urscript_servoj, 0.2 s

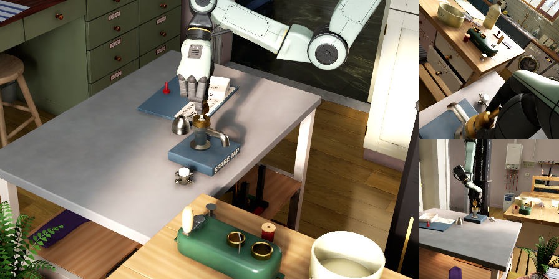R joints -26 16 92 39 -109 -79, 430 300 154, -5 -3 -100, -48 88 0, 17, tips 20 31 148, 20 80 150, 8 54 76, -14 51 68. Torso joints 830. Base. Camera -598 1517 1029, 54 -66 -52, -76 -65 5
servoj([-0.4462, 0.2804, 1.6022, 0.6787, -1.8991, -1.3868])
rq_move(218)
set_thumb([0.020, 0.031, 0.148])
set_index([0.020, 0.080, 0.150])
set_middle([0.008, 0.054, 0.076])
set_ring([-0.014, 0.051, 0.068])
set_torso([0.830])
set_base([0.000, 0.000, 0.0000])

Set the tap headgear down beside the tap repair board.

servoj([-0.4049, 0.2750, 1.6721, 0.6941, -1.9477, -1.3404])
rq_move(252)
set_thumb([0.021, 0.046, 0.144])
set_index([0.023, 0.064, 0.146])
set_middle([0.009, 0.054, 0.076])
set_ring([-0.014, 0.051, 0.067])
set_base([0.000, 0.000, 0.0002])
